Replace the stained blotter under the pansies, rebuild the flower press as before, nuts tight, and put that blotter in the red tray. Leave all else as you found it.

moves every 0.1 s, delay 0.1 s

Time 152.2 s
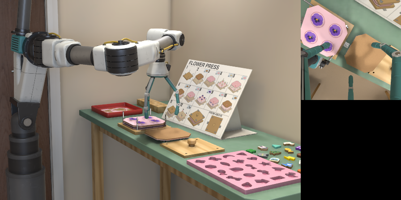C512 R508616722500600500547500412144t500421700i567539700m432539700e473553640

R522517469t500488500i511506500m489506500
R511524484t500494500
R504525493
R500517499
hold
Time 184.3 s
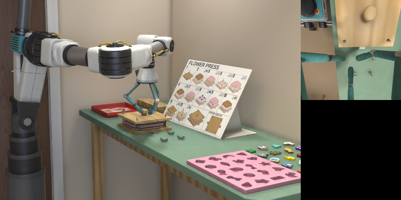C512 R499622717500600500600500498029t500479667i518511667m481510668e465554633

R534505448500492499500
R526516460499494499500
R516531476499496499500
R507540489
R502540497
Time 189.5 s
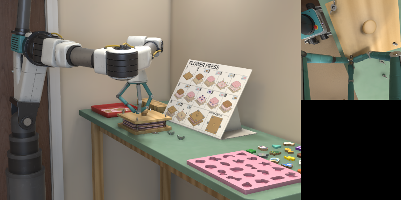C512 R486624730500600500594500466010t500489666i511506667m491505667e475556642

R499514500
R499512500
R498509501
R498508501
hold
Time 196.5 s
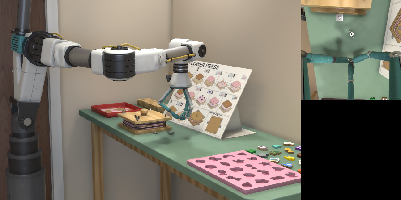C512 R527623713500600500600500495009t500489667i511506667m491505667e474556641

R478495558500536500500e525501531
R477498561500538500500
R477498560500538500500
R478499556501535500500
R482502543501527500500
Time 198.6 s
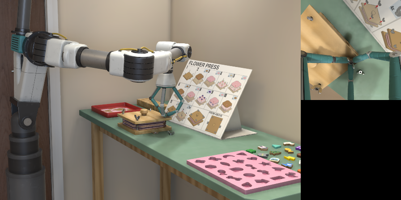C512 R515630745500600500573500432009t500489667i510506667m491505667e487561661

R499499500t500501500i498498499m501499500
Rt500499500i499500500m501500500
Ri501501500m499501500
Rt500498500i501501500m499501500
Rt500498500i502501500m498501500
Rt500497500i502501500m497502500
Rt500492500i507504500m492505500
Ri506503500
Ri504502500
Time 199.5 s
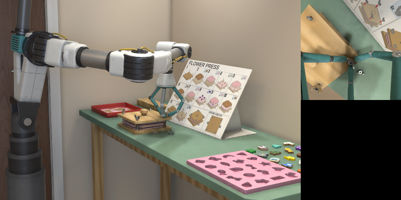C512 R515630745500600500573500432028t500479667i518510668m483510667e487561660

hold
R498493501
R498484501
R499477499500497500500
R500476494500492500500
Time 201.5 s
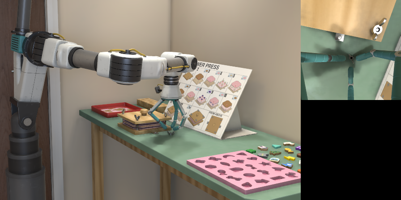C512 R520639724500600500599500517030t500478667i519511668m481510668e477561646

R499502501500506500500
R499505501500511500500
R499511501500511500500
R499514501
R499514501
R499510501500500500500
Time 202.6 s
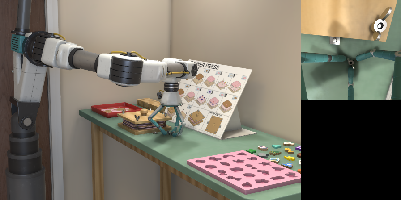C512 R520645724500600500600500507029t500479667i518510668m482510668e478563646

Ri496497500m504498500
Rt500505500i496497500m504497500
Rt500505500i496497500m504497500
Rt500504500i495498500m504497500
Rt500504501i495498500m504498500
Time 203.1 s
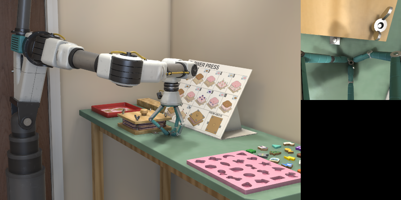C512 R520645724500600500600500507013t500486667i511506668m489506668e478563646

Rt500504501i500500499m505498500
Rt500499501m505498500
Rt500501500i498499499m501500499
Rt500503498i494497497m503498497
hold
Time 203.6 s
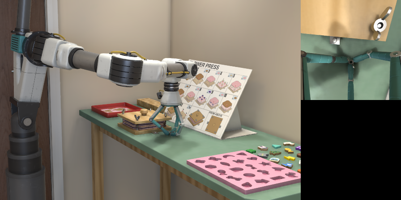C512 R520645724500600500600500507011t500488667i511506668m491505668e478563646

Ri495497498
hold
hold
R499494500
R499487500
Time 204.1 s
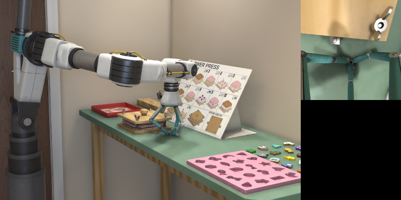C512 R520645724500600500600500507009t500488667i510506668m491505667e478563646

R499473501
R498460502
R497449504
R495446508e503485502
R489456523
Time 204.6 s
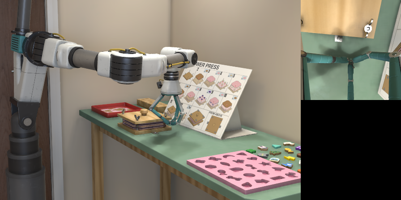C512 R520632725500600500600500507009t500488667i510506668m491505667e478560646

R482470540
R476485556
R473493565
R471497569
R470498570500501500500e526503554
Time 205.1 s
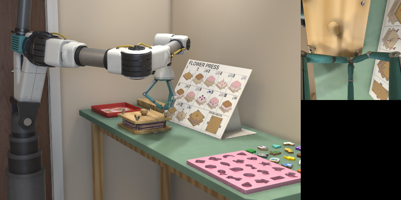C512 R512622744500600500600500507009t500488667i510506668m491505667e486558657

R470499569
R471499565
R476502553501500500500
R483505538
R490505521i496496498m503499499
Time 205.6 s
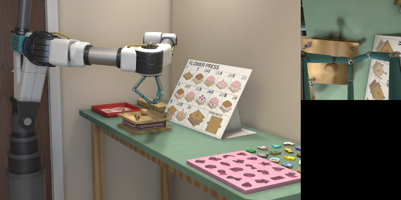C512 R501622772500600500600500506009t500488667i510506668m491505667e496559684

hold
hold
hold
R499505500
R499511500
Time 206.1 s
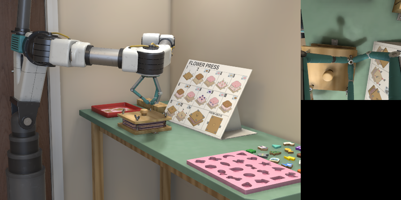C512 R500624774500600500600500506009t500488667i510506668m491505667e497560686

R499514499
R500512500
R499510500
R499508500
hold
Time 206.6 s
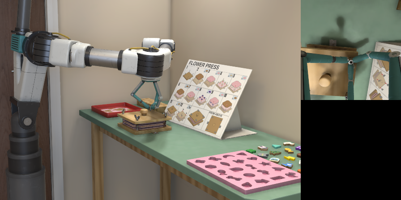C512 R500629774500600500600500506009t500488667i510506668m491505667e497562685

R499502500
hold
R499499501
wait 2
Rt500502499i498498498m501499499
Rt500501500i500500501m501500500
Rt500499500i501501500m499501500
Rt500498500i502501500m499501500
Rt500497500m498501500
Rt500497500i502501500m497502500
Rt500491500i507504500m492505500
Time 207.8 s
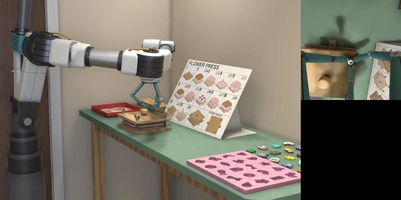C512 R500630774500600501600500506015t500485667i512507668m489506668e496563685

Rt500490500
Rt500495500
Rt500501500i501501500
R498495500
R498488500
R498479500t500494501i505503500m494504500
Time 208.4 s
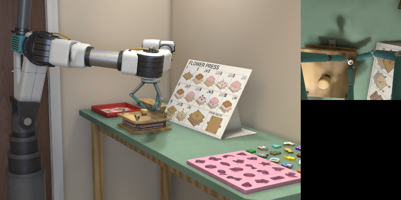C512 R500630774500600500600500506030t500478667i519511668m482510668e496563685

R499471500t500488508i510506507m490506507
R499467500499501500500t500484522i514508522m486508522
R500465500500503500500t500485529i513508529m487508529
R501471497500509500500i508504520
R505482492500519500500t500496509i503502509m497502509
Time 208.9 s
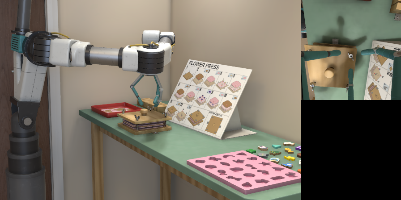C512 R500619774500600500600500505069t500459691i535521691m465520690e497558686

R508492488499528500500e498495488
R510497486499533500500e497497486
R510500486500533500500e496498484
R508503487500532500500
R506508490500525500500
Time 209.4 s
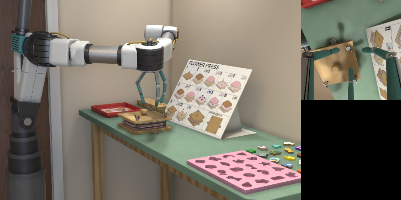C512 R503615769500600500595500469076t500455700i539523700m462522699e496556682

R504512494500516500500
R501513498
R499513500
R498509500
R499505501
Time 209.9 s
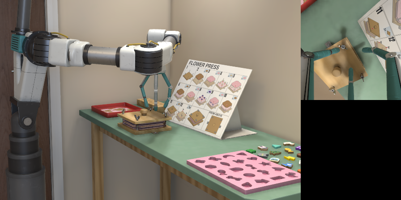C512 R505620767499600500585501447076t500455700i539523700m462522699e495558679

hold
hold
hold
R498499509
R500499517
R507499521
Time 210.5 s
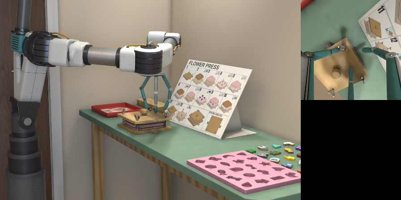C512 R505621767500600500585501447076t500455700i539523700m462522699e495558679

R517499517
R523498505
R524498493t500501499
R515498481
R503499475t500505499
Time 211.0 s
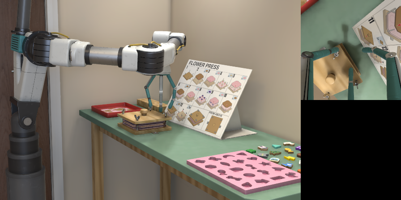C512 R512621772499600500585501448079t500452700i539523700m462522699e497558685

R489499476
R478499483t500506500
R473499496
R473499510
R484500522t500497500
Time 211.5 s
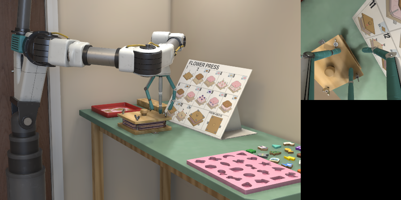C512 R508621764500600501585500447073t500461699i539523700m462522699e495559677

R495500527t500495500
R510499524t500493501
R520499516t500494501
R524499502t500496501
R522499488500501499500
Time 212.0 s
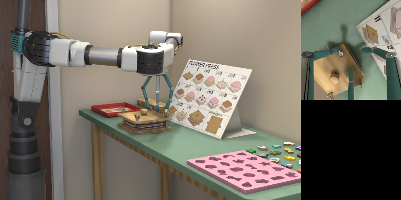C512 R509621773499600500585501448078t500453700i539523700m462522699e497559685

R511499478t500503500
R499499474t500505499
R485499479t500507499
R475499487t500507499
R472500501
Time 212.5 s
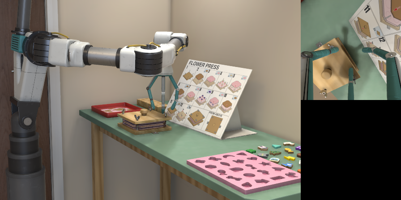C512 R513621766500600501585500447078t500453699i539523700m462522699e495559679

R476499514e503499510
R488499524
R500499527t500494501
R514499521t500493501
R523499512t500494501
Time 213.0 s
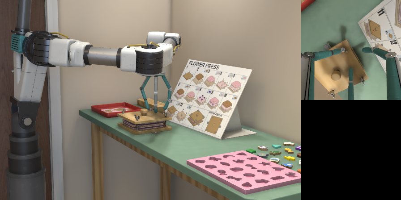C512 R506621770500600500585500447074t500458699i539523700m462522699e496559684

R525499497
R519499484
R506499475
R493499474t500505499
R481499482t500507499
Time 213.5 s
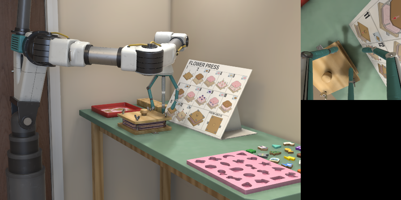C512 R514622769500600500585500447080t500450700i539523700m462522699e496558682

R473499492t500506499
R473499507t500502500
R480499519
R493499526t500496501
R506499526t500494501
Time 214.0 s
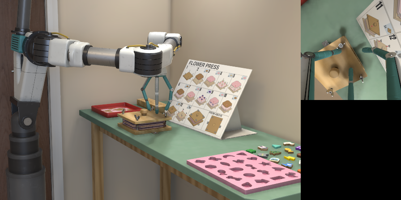C512 R506622766500600500585500447072t500462699i539523700m462522699e495559679

R518499518t500494501
R525499507t500495500
R523499492
R515498480t500502500
R501499474
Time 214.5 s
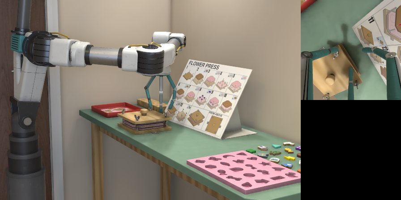C512 R513622771500600500585500447080t500450700i539523700m462522699e496559683

R488499476t500506500
R478499487t500507500
R474500498t500506500
R479499505
R489499507t500498500
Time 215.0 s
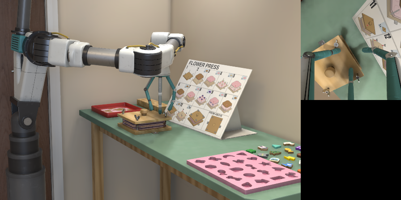C512 R508622765500600500585500447073t500461700i539523700m462522699e495559678

Rt500495500
Rt500494500
Rt500493500
Rt500492500
Rt500492500
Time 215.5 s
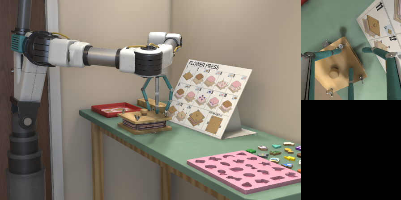C512 R507622766500600500585500447073t500460699i539523700m462522699e495559679

hold
hold
hold
R498498506
R498498510e502497506
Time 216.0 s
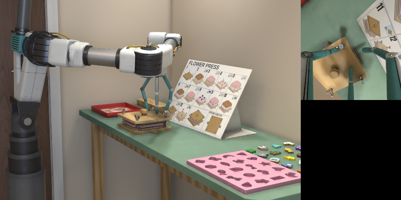C512 R507622766500600500585500447077t500454699i539523700m462522699e495559679

R499498514t500498501
R501498515
R503499516
R505499516
R506499515
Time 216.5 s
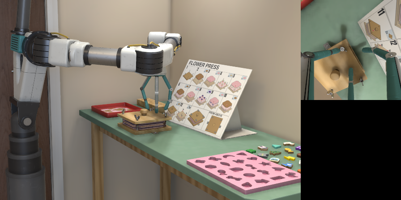C512 R506622768499600499586500449075t500457700i539523700m462522699e496558682

R506499515
Rt500494500
hold
hold
hold
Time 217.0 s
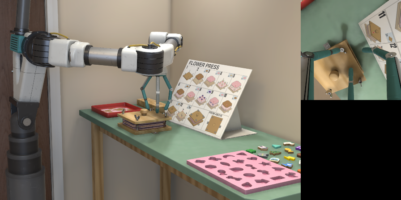C512 R507622769498600498587501451075t500457699i539523700m462522699e497559685

R502498508t500494501
R499498502t500493501
R496498498
R494496495
R494488496
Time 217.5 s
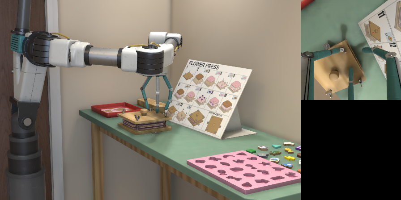C512 R506622769499600499587500450076t500456700i539523700m462522699e496559683

R495479495
R495476490500504500500
R493480481500506500500t500504499
R487488465500511500500t500505499
R481494450500515500500
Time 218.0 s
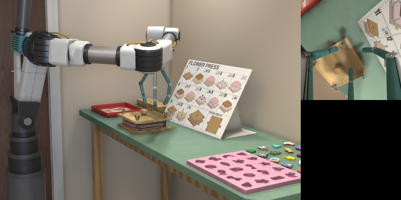C512 R504615765500600500583500445078t500453700i539523700m462522699e494556676

R476498439500519500500t500502500
R474499435500521500500
R474499434500521500500
R474499435499521501500
R476499439499519501500
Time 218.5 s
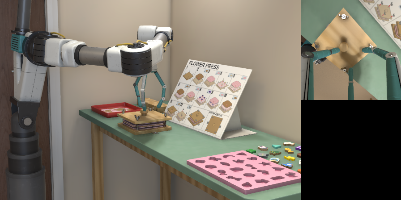C512 R496614742501600501567500426076t500456699i539523700m462522699e484556654

R477501445499517501500
R484508461499512500500
R489514477499508500500
R495518491
R498517497
